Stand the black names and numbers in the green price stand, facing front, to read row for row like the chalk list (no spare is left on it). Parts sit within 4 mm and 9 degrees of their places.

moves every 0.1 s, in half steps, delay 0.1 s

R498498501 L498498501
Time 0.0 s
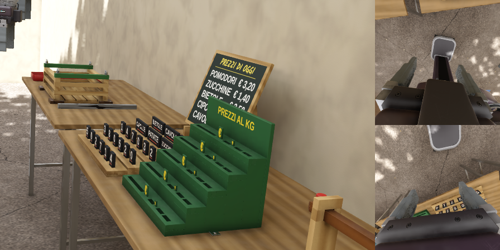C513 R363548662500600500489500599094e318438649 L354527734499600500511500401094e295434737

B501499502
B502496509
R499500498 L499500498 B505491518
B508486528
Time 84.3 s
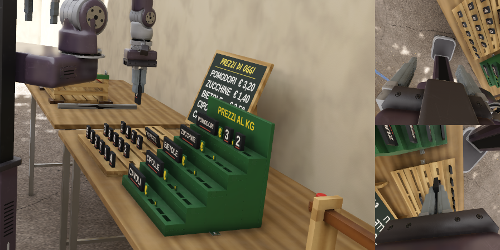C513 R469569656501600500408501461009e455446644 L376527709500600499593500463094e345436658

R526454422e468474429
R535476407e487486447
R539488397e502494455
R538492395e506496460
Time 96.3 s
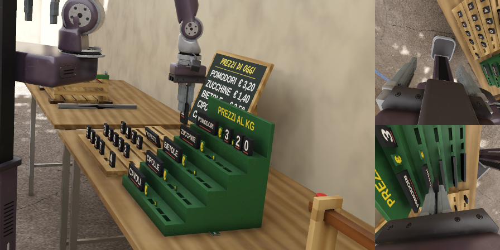C513 R507574617500600501408500461009e477454618 L376527708500600499593500463094e346435658

R563460421
R557468426
R545496436
R535542451
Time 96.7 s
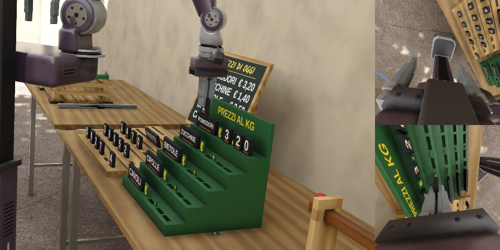C513 R520568600500600501408500461009e478453609 L376527708500600499593500463094e345435658

R523580468
R512594483
R506584493
R499560498
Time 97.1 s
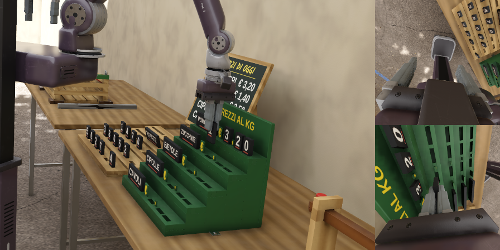C513 R525585595499600501408499461009e488465603 L377527708500600499593500463094e345435658

R497532499
R496512500
R497502499
hold
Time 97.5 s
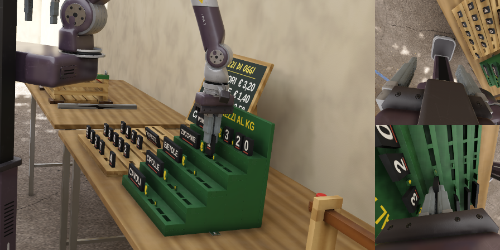C513 R525591594500600500408500461009e492471602 L376527708500600499593500463094e345435658

hold
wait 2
R497498503
hold
hold
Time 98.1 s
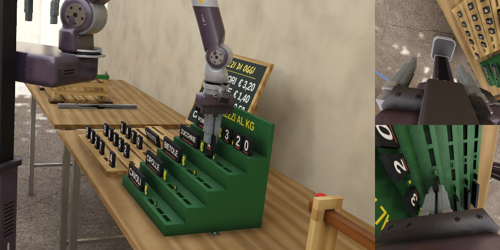C513 R525591594500600500408500461009e492471602 L376527708500600499593500463094e345435658

hold
R497500499
R497504499
R497508499
R497508499
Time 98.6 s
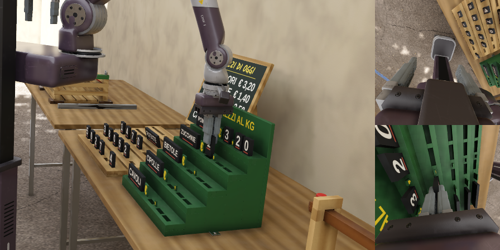C513 R525592594500600500408500461009e492472602 L376527708500600499593500463094e345435658

R498508501
R498510501
R498510501
R498510501
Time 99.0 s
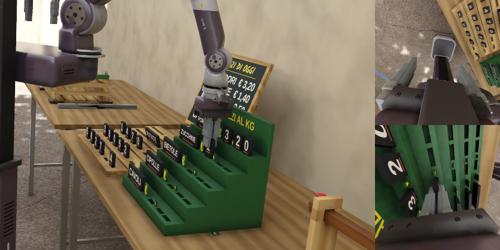C513 R525594594500600500408500461009e493474602 L376527708500600499593500463094e345435658

R498508501
R497504499
hold
hold
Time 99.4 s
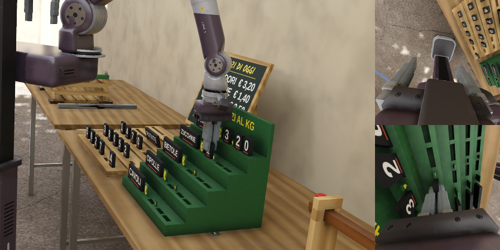C513 R525596594500600500408500461009e494475602 L377527708500600499593500463094e345435658

R498498501500500500519
hold
hold
hold
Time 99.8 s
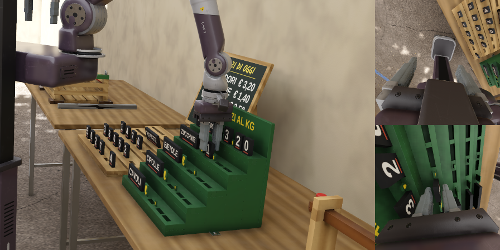C513 R524596594500600500408500461028e494475602 L376527708500600499593500463094e345435658

hold
R497496499
R497488499
R498466501
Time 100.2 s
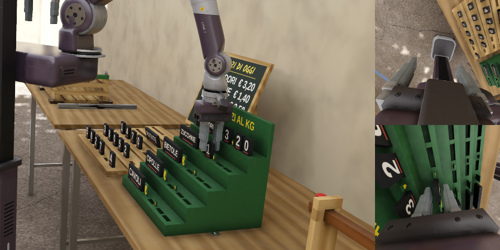C513 R524596594500600500408500461028e494475602 L376527708500600499593500463094e345435658

R494444507
R477440526
R459450549
R444476569
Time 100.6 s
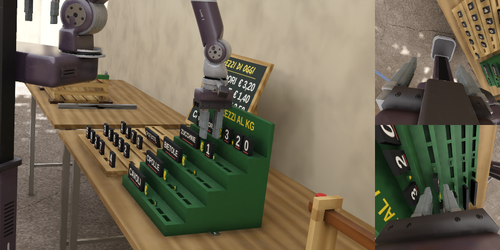C513 R523587597500600500408500461028e489467604 L377527708500600499593500463094e345435658

R432500582
R425512582
R419518578
R414518576
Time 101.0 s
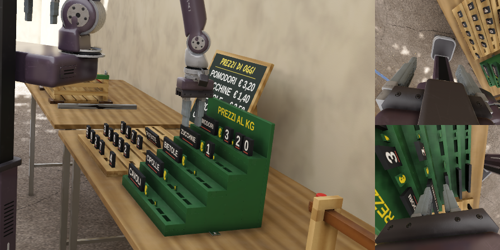C513 R510584613500600500408500461028e484461614 L376527708500600499593500463094e345435658

R411518571
R408518568
R407516566e490508570 Le500502500
R406516564
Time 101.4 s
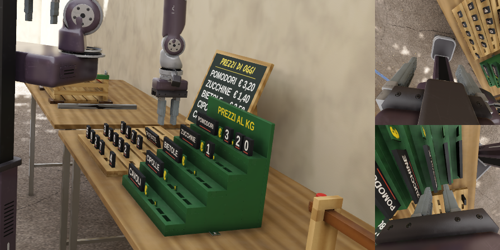C513 R491589628500600500408500461028e481461627 L376527708500600499593500463094e346435658

R409516565
R406522560
R407530557
R412544553
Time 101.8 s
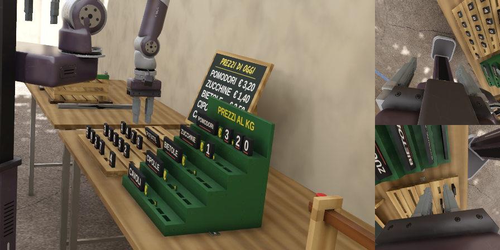C513 R472593642500600499408500461028e476465646 L376527709500600500593500463094e345435658

R418562548
R439580539
R454592530
R473598517
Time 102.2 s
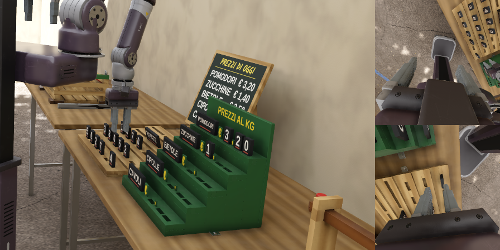C513 R455606653501600499408500461028e466481668 L376527709500600499593500463094e345435658

R487592506
R494570501
R497544499
R500520500
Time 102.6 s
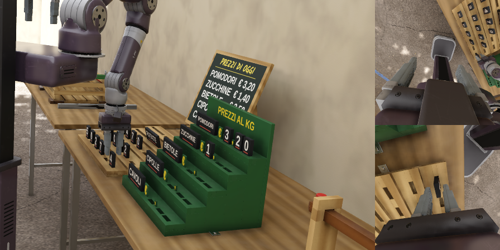C513 R451625655500600500408500461028e463501676 L376527709500600499593500463094e345435658

hold
hold
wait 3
R498498496
hold
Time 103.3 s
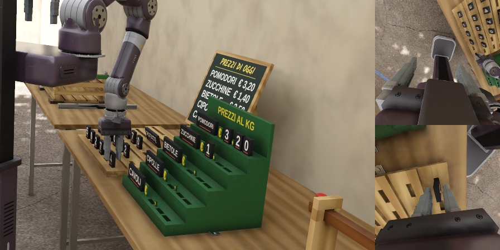C513 R451627655500600500408500461028e464504676 L376527709500600499593500463094e345435658

R499500498
hold
hold
R499498498500500500472
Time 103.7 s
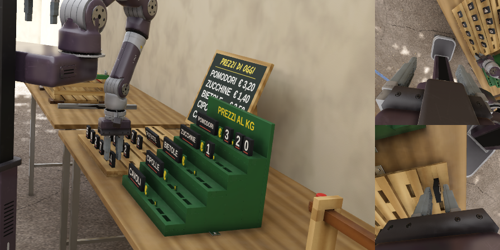C513 R451628655500600500408500461028e464504676 L376527709500600499593500463094e345435658

hold
hold
hold
hold
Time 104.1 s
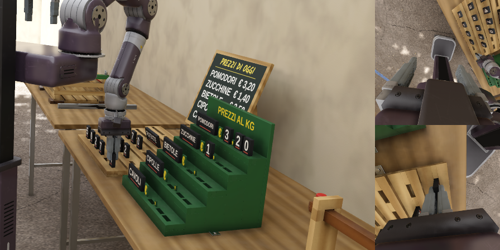C513 R451628655500600500408500461009e464504676 L376527709500600499593500463094e345435658

R499496498
R499490498
R499466498
R505442496
R521424484
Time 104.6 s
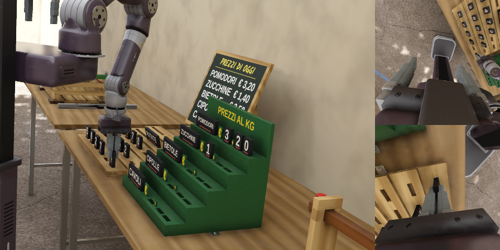C513 R451624655500600500408500461009e464501676 L376527709500600499593500463094e345435658

R543418469
R564430453
R578446445
R582454439
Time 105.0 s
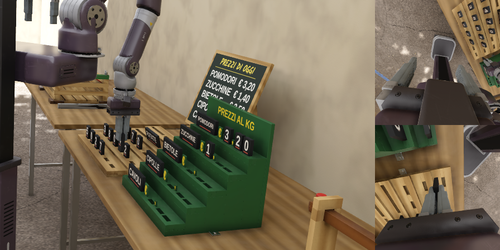C513 R460608650499600501408500461009e474483662 L376527709500600499593500463094e345435658

R581454437
R577454437
R576452435
R573452434
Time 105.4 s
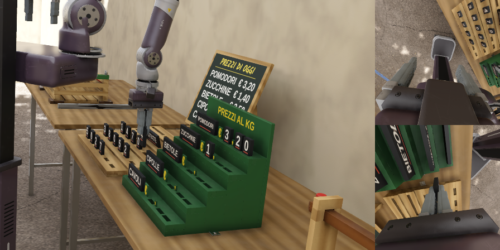C513 R478598636499600501408500461009e484471638 L377527708500600499593500463094e345435658

R572452432497500499500e502456427 Le500502500
R572454430
R573452429
R571450428
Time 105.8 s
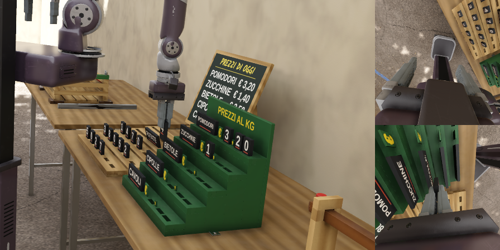C513 R494589621500600500408500461009e485461621 L376527708500600499593500463094e345435658

R569450425
R566452422
R564454423
R565452425
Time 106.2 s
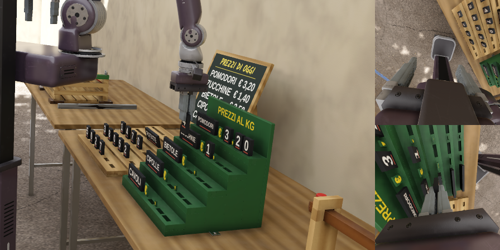C513 R509578606500600501408500461009e481456610 L376527708500600499593500463094e345435658

R565454425
R563462425
R559478432
R546520446
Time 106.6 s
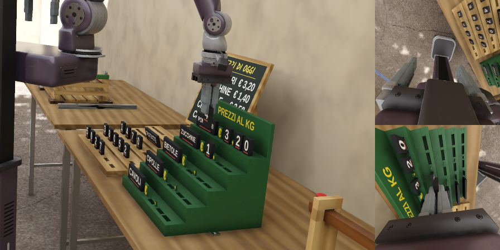C513 R523570589499600501408500461009e482456602 L377527708500600499593500463094e345435658

R533562461
R520586476
R508588490
R501570497
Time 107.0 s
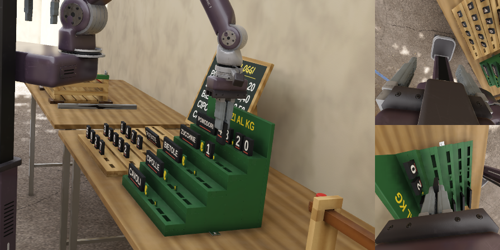C513 R531580580499600501408499461009e490468595 L377527708500600499593500463094e345435658

R498542501
R497520503
hold
hold
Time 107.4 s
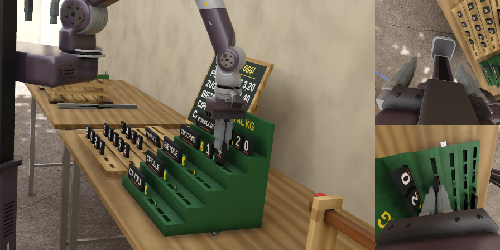C513 R531591579500600500408500461009e494475593 L376527708500600499593500463094e345435658

hold
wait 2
R496498502
hold
hold
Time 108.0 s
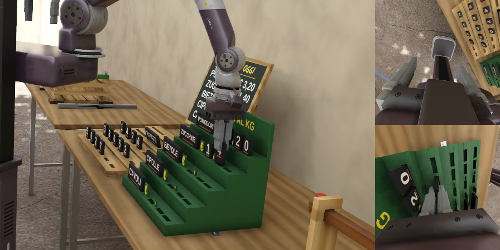C513 R531591580500600500408500461009e494475594 L376527708500600499593500463094e345435658

hold
R498500501
R498504501
R498508501
R498510501
R496510502
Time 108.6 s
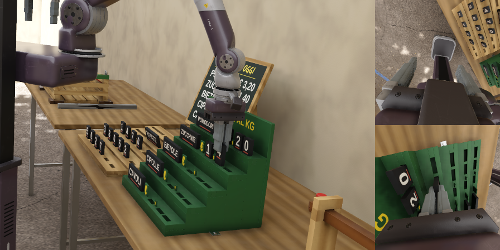C513 R531592579500600500408500461009e494476593 L376527708500600499593500463094e345435658

R496510502
R496510502
R498510501
R499508503
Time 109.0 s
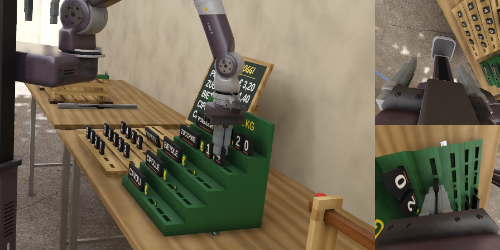C513 R531595579500600500408500461009e495478593 L376527708500600499593500463094e345435658

R499506503
hold
R500500500500500500500
hold
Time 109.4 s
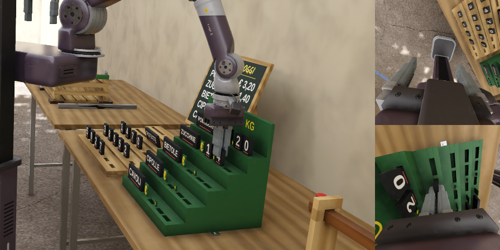C513 R531595579500600499408500462009e496479593 L376527708500600499593500463094e345435658

hold
R498500501
hold
hold
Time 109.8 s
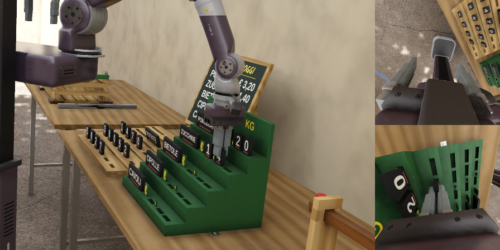C513 R531595579500600499408499462009e495478593 L376527708500600499593500463094e345435658

R498500501502500499519
hold
hold
hold
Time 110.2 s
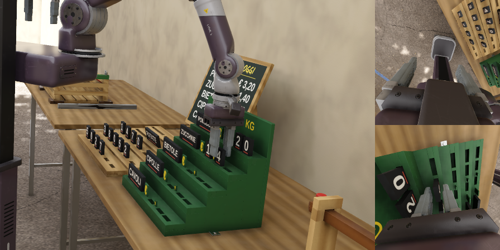C513 R531596579500600500408500462028e495478593 L376527708500600499593500463094e345435658

hold
R496494502
R496492502
R498474501
R497450503
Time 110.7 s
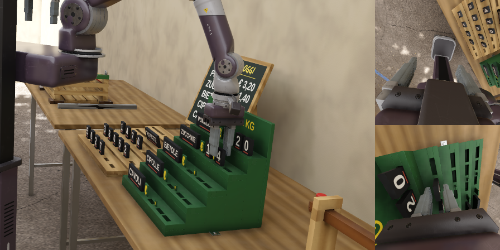C513 R531595579500600500408500462028e495478593 L376527708500600499593500463094e345435658

R483444525
R466452551
R452470572
R443488587
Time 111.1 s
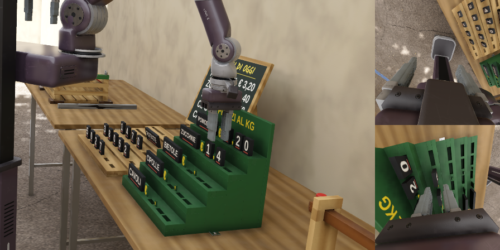C513 R528585585501600500408501462028e490468597 L376527708500600499593500463094e345435658

R440502595
R438510596
R437514594
R439514593
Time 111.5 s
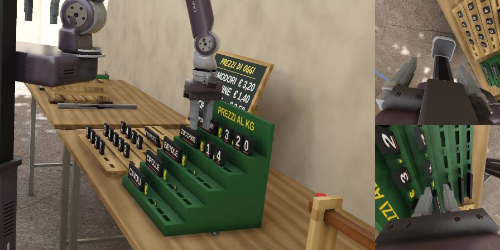C513 R515584604501600499408500462028e487462609 L376527708500600499593500463094e345435658

R438514596
R438514596
R438516596
R441516597
